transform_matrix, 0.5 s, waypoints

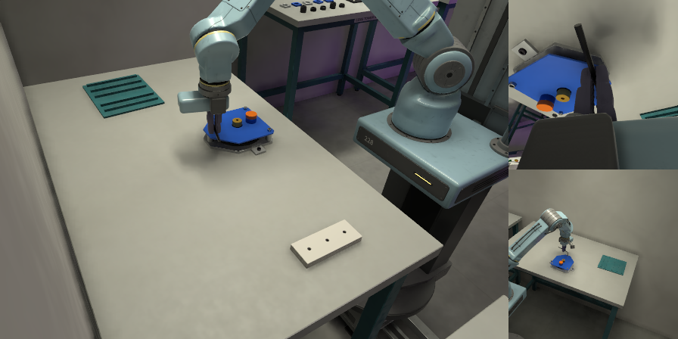R 590 -161 70, 0 0 -100, 96 -27 0, 4. Base. Camera 924 501 543, -44 -65 -62, -85 52 6
matrix: 0.270 0.963 0.001 0.590 0.963 -0.270 0.001 -0.161 0.001 0.001 -1.000 0.070; gripper: 0.004
base: 0.000 0.000 0.000

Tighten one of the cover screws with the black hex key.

matrix: 0.803 0.596 -0.004 0.610 0.596 -0.803 -0.008 -0.175 -0.008 0.004 -1.000 0.069; gripper: 0.000
